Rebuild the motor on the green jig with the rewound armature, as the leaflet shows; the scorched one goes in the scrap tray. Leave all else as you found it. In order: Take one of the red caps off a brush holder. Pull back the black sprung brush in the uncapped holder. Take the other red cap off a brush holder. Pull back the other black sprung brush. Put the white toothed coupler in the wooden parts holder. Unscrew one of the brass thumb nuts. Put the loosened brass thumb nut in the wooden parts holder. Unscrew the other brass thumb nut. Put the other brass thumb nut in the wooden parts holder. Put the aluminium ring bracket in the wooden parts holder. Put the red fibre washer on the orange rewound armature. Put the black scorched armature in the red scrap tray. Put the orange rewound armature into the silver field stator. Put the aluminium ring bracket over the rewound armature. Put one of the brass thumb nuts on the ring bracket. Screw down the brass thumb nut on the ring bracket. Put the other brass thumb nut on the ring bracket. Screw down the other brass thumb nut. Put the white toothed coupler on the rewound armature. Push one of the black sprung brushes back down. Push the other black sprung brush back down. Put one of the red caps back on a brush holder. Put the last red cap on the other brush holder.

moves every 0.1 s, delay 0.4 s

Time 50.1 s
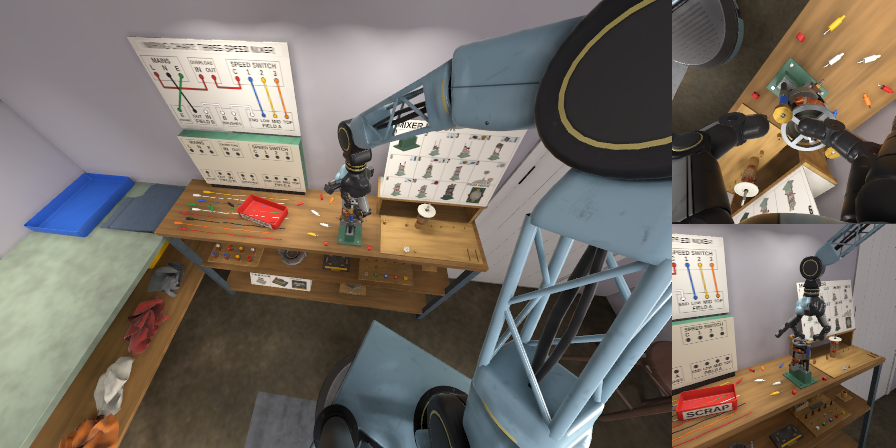C554 R514649375500600499448501585031t500472658i530624657m500526660r470625657e556514287

hold
hold
Rt500504500m500496500
Rt500505500m500495500
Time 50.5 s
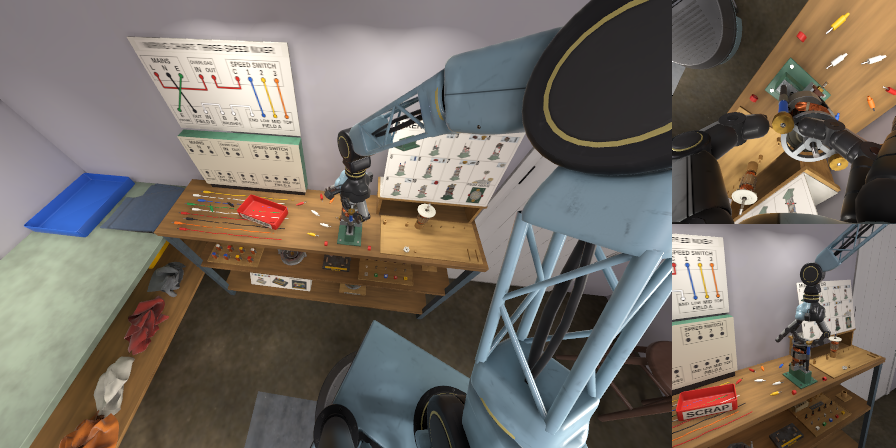C554 R514653375500600500448500585031t500472658i530624657m500526660r470625657e556515289

Rm500495500
Rt500503500m500495500
Rt500498500m500495500
Rt500500499i500499501m500497498r500499501
Rt500503498i500493506m500494496r500495504
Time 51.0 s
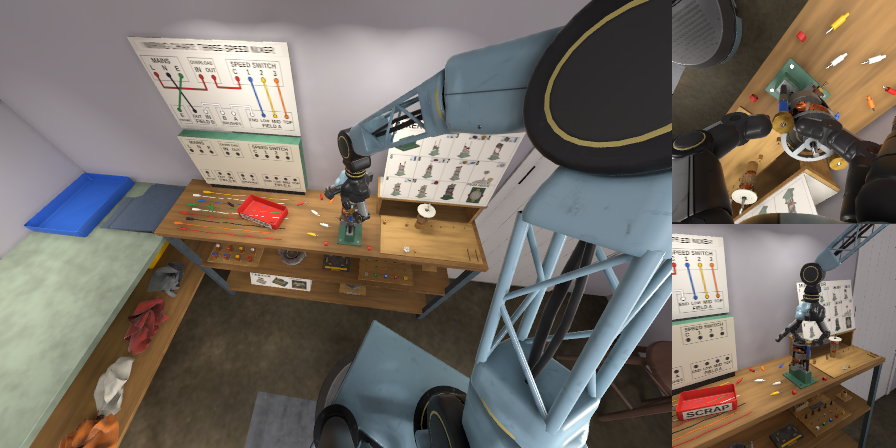C554 R514653375500600500448500585024t500475658i530624657m500522660r470625657e556515289

Rt500505497m500492495r500491507
R500501499500498500500i500492506r500492506
R499501499500496500500t500506498i500492506m500491496r500492506
R499500498500494500500i500492506m500491497r500492505
R499500498500492500500i500492505r500492505
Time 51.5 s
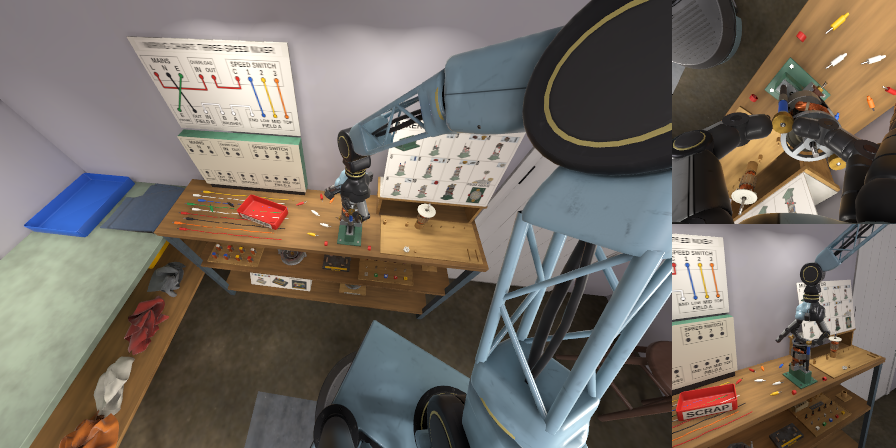C554 R514653375500600500448500585020t500476657i530621660m500519659r470621660e556515289

R499500498500481500500i500492505r500492505
R499501499500466500500i500492505m500491496r500492505
R499501498501457500500i500492505r500492505
R499501498501454501500i500493504r500491504
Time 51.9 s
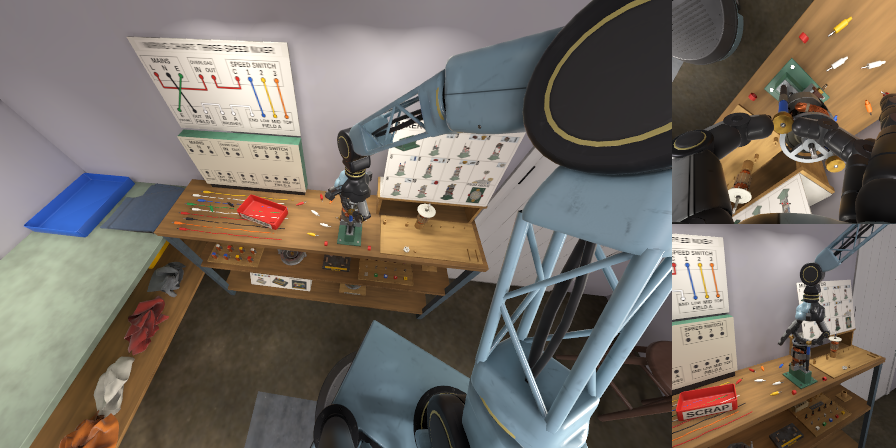C554 R514653375500600500444500583019t500477657i530613667m500519659r470612667e556515290

R499501498500453500500
R500501498500454500500r500495502
R499501498500454500500
R500501498500454500500
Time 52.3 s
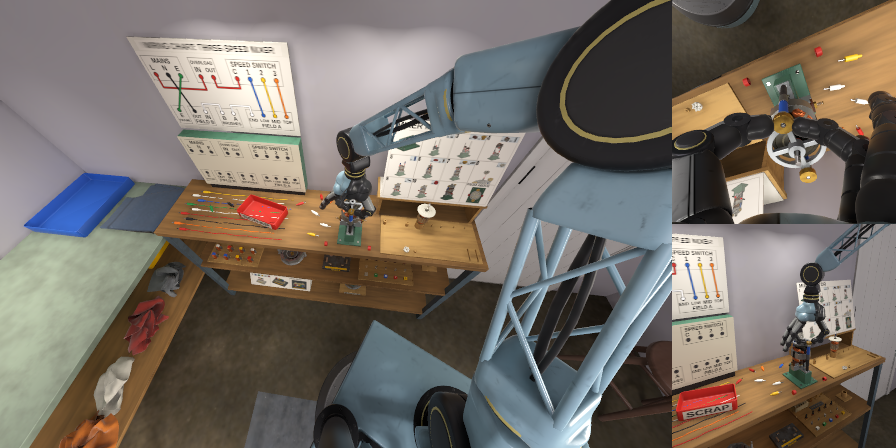C554 R514653374500600500410500543019t500477657i530601674m500519660r470601673e560516291

R500501498500453500500
R500501498500453501500
R500501498500466501500
R500501498500485500500
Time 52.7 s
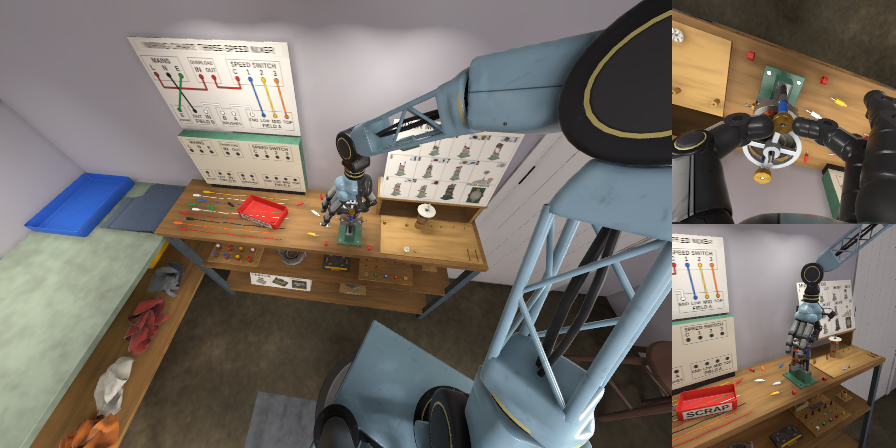C554 R514653374500600500403500475019t500477657i530599675m500519660r470595676e566518294

hold
hold
Rt500504498i500499500m500492496
Rt500502499m500496498
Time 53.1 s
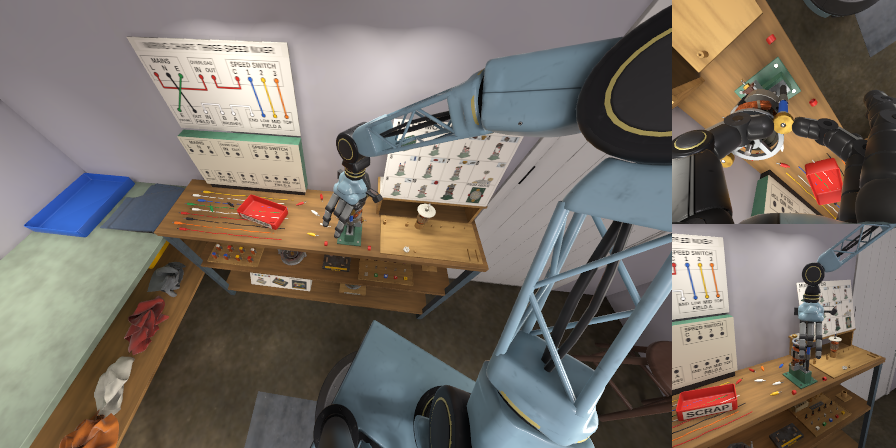C554 R514653374500600500432500427019t500477657i530599675m500519660r470595676e573520297

Rt500499500i500501500m500499500
Ri500501500m500501500
Rt500499500
Rt500499500m500501500
Rt500498500m500502500
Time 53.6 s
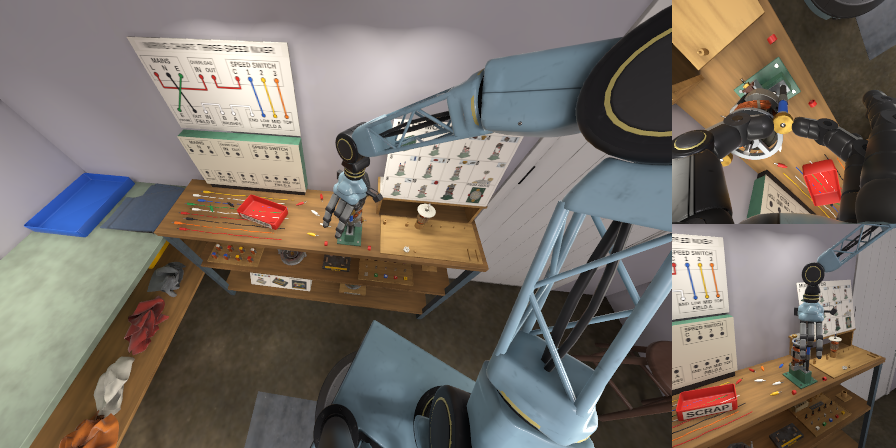C554 R514653374500600500432500427019t500476657i530597675m500519660r470595676e574520297

Rt500495500m500504500
hold
Rt500498501i500508495m500503500r500510495
Rt500500501i500515491m500502500r500517491
R499500499500502500500i500520487r500517490
R499500499500506500500r500516490
R500501499500519500500i500509492r500513491
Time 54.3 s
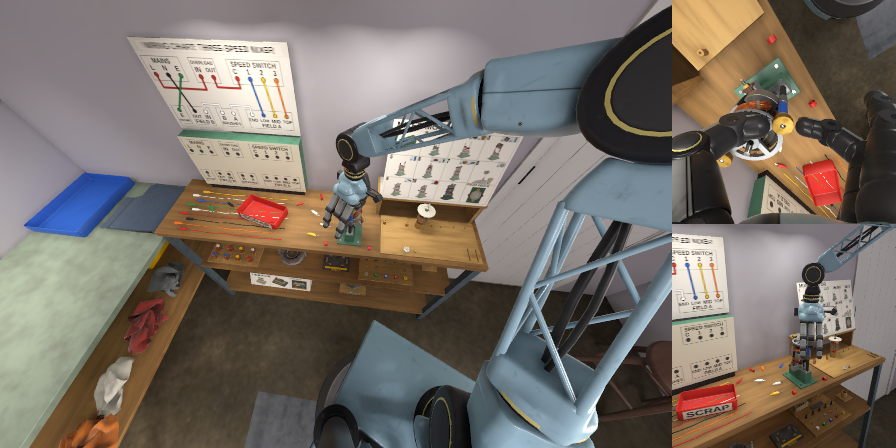C554 R514653374500600500432500427028t500472657i530599675m500523660r470595676e574520297

R500501499500535500500i500506495r500510492
R500500499500545500500i500505496
R499500500500548499500
R500500500500548499500i500503497r500504497
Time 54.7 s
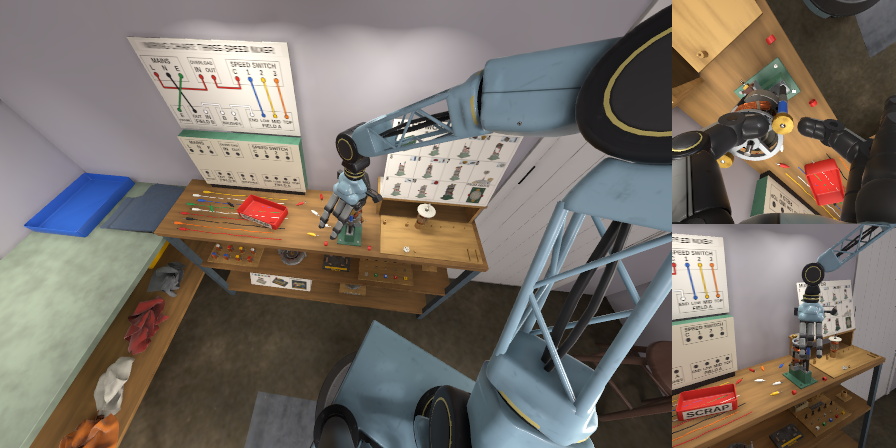C554 R514653374500600500429500430030t500472658i530618663m500525660r470614665e573520297

R500501500500547500500
R500500499501546500500r500502498
R500500498500546499500
R500500499500546499500
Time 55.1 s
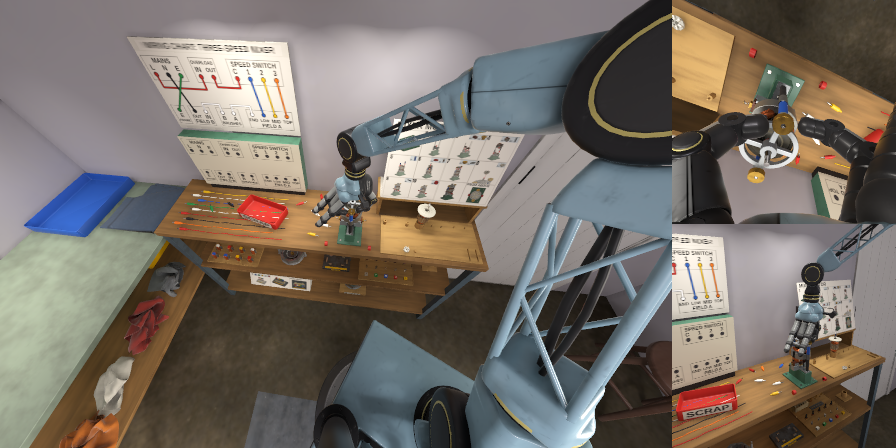C554 R514653374500600500402500483030t500472658i530623658m500525660r470622660e567518294

R500500500500545500500
R500500499500535500500
R500500498500517500500
R500501499
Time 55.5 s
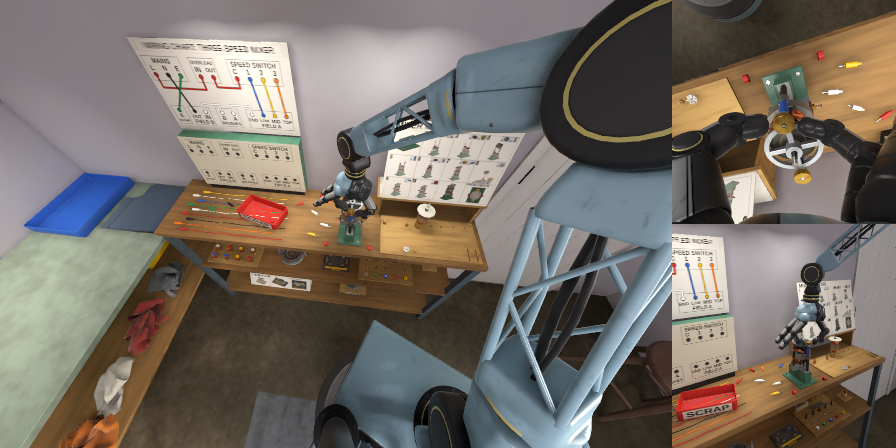C554 R514653374500600500414500550030t500472658i530625657m500525660r470625657e560516291

hold
hold
R499501499500498500500t500504500m500496500
R499500499500496500500t500505500m500495500
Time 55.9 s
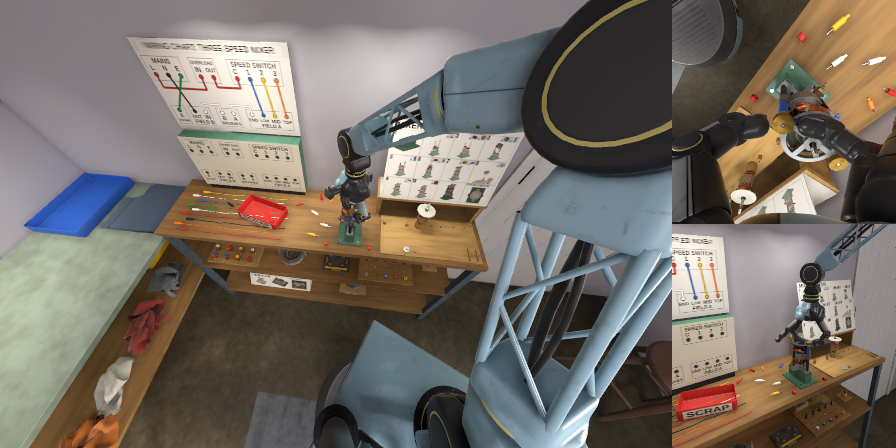C554 R514653375500600500448500585030t500472658i530625657m500525660r470625657e556515289

R499500499501493500500t500501500m500499500
R500500499501488500500t500506497i500497503m500490495r500497503
R500501498500475500500t500513493i500493506m500480488r500493506
R499501499500462500500t500519490i500493506m500472482r500493506
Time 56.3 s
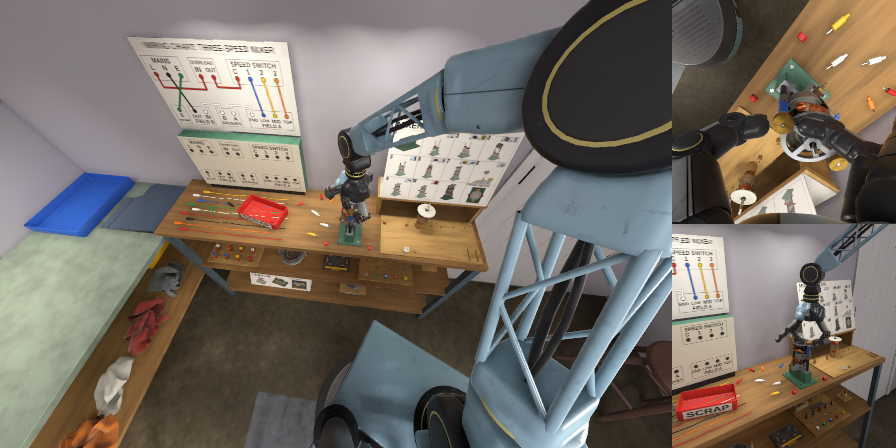C554 R514653375500600500447500585029t500472658i530625657m500525660r470625657e556515290

R499501498500455500500t500514493i500492506m500479488r500492506
R499500498500453500500t500511496i500492506m500482492r500492506
R499501498500453500500t500508497i500492506m500486494r500492506
R499501498500454500500t500506498i500492505m500490496r500492505
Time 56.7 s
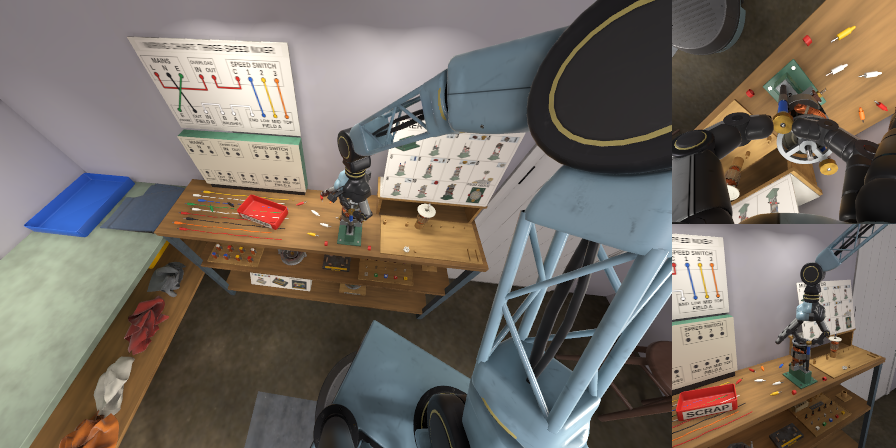C554 R514653375500600500430500571018t500477656i530622659m500518658r470622659e558515290

R500502498500454500500t500504498i500492505m500493497r500492505
R499502498500454500500t500502499i500492505m500495498r500492505
R499502498500453500500t500501500i500492505m500497499r500492504
R500502498500457500500t500501500i500495502m500498500r500496502
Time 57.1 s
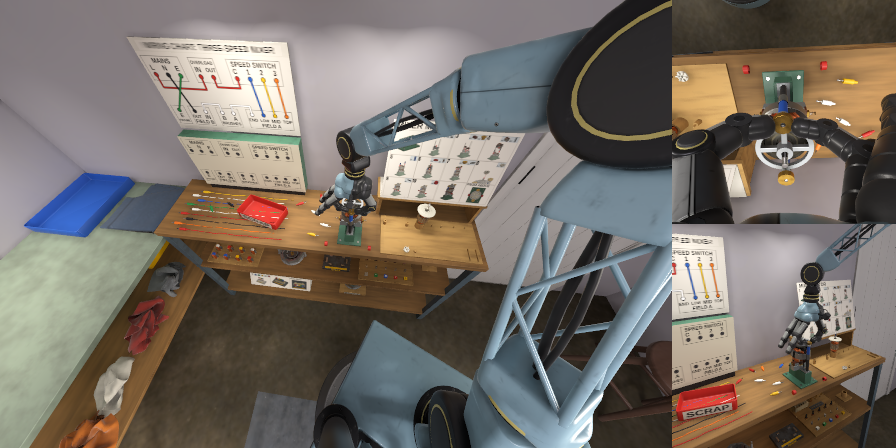C554 R514652374500600500402500520017t500478657i530613666m500518658r470613666e564517292

R500502498500474500500t500501500i500501499m500499500r500500499
R500502498500491500500t500500501i500504497m500499500r500505497
Ri500508495m500499500r500508496
Ri500509495m500500501r500509495
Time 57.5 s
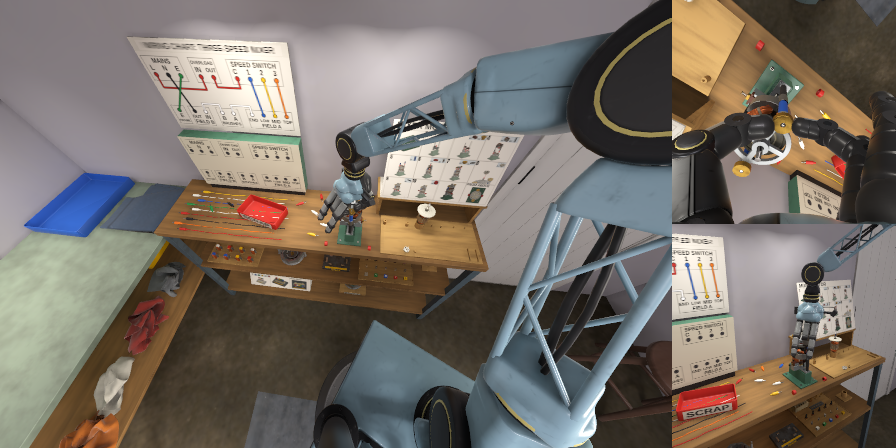C554 R514652374500600500417500445018t500477657i530602673m500518659r470602673e571519296

Ri500505497m500500501r500504497
R499502499500504500500i500497502m500499500r500497501
R499501499500511500500t500500499i500493504m500500499r500494503
R499501499500526500500t500499499
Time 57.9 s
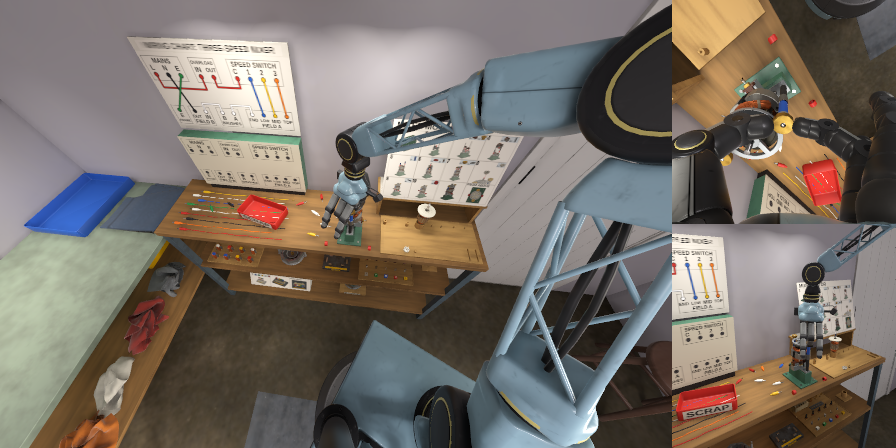C554 R514652374500600500432500427019t500477657i530604671m500519659r470605671e573520297

R499501499500540500500m500501499
R499500499500547500500t500498500m500501500
R500500500500548500500t500496500m500504500
R500500499500548500500
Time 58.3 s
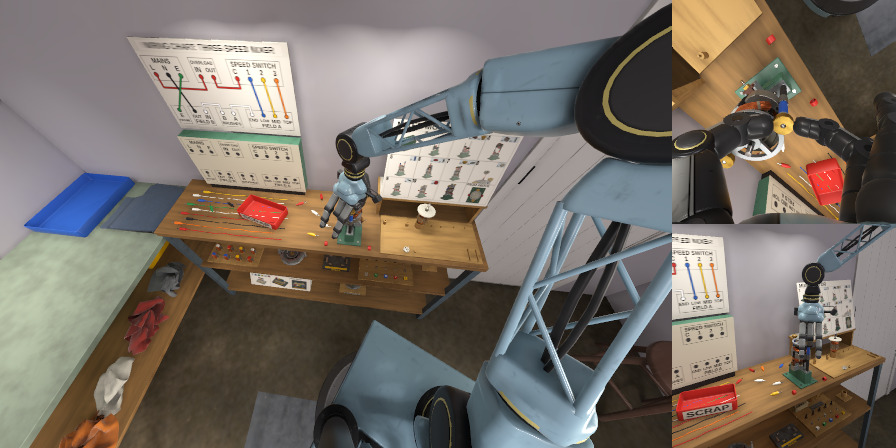C554 R514653374500600500427500432021t500476658i530606671m500520660r470606670e573520296

R500500499500547499500i500504498r500504498
R500500499500546499500t500499500i500512492r500511493
R500500500500546500500t500500501i500516489r500515490
R501500500500546500500i500514489m500501501r500513491
